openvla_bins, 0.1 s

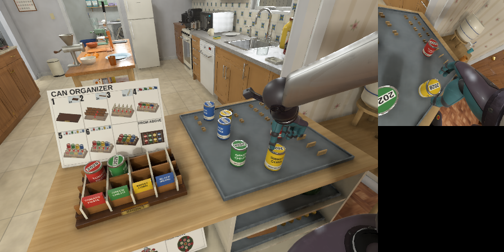R 296 48 611, 5 82 57, 77 -39 50, 69, tips 15 5 124, 24 89 126, 6 89 125, -10 40 66, -22 39 59. Base. Camera 528, -5 -82 -57

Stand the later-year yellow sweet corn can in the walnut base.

128 130 130 128 128 128 184 128 128 128 128 128 128 128 128 128 128 128 128 128 128 128 128 128 128
